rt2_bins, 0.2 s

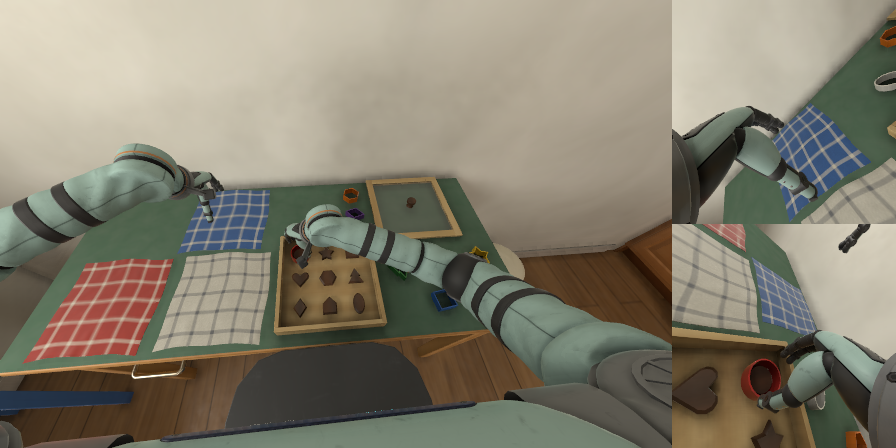R 444 64 857, 0 0 -100, 72 69 0, 59, tips 13 4 105, 18 75 106, 3 75 105. L 501 252 998, 0 0 -100, -100 0 0, 81, tips 13 10 103, 18 -89 104, 3 -90 105. Base. Head -5 50. Camera 104 -5 1423, 59 -6 -81, -9 -100 1

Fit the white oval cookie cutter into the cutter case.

0 137 125 137 128 128 110 75 128 126 128 128 129 128 128 127 128 128 128 128 128 128 128 0 128 128 128 128 128 128 128 128 128 128 128 128 128 128
